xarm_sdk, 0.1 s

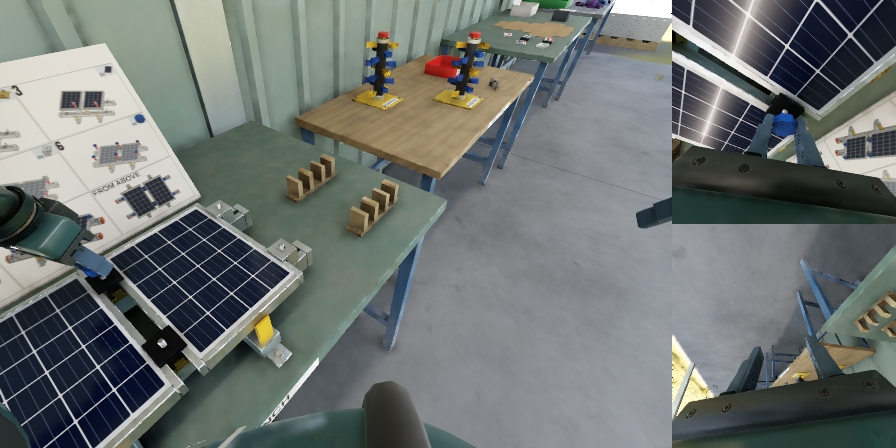R 439 -351 261, 51 0 -86, -2 100 -1, 60. L 359 428 136, 28 -3 -96, 13 99 0, 30. Base. Head 8 43. Camera 111 12 506, 72 11 -68, 15 -99 0
right.set_servo_cartesian([438.6, -351.0, 261.4, -179.1, 30.7, -178.5])
right.set_gripper_position(462)
left.set_servo_cartesian([359.1, 427.5, 136.4, 179.8, 16.6, 172.7])
left.set_gripper_position(229)
base.move(0.0, 0.0, 0.0)
head.move(8.5, 42.9)

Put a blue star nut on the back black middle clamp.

left.set_servo_cartesian([359.1, 427.5, 129.4, 179.8, 16.6, 172.7])
left.set_gripper_position(0)
base.move(-0.2, 0.1, 0.0)
